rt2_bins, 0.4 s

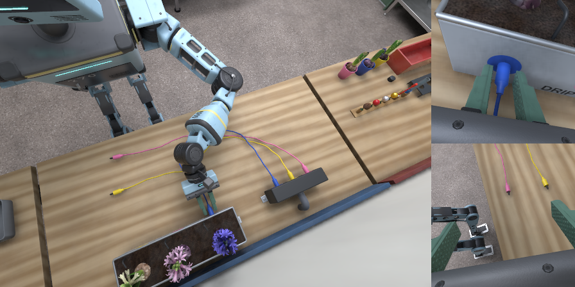R 390 -257 1109, 7 74 -67, 99 -13 -3, 110. L 722 211 876, 83 1 -56, 2 -100 1, 26. Base. Camera 721 192 1562, -28 18 -94, 39 92 6

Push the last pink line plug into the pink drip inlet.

0 128 128 128 128 128 128 0 117 125 134 128 128 125 177 128 128 128
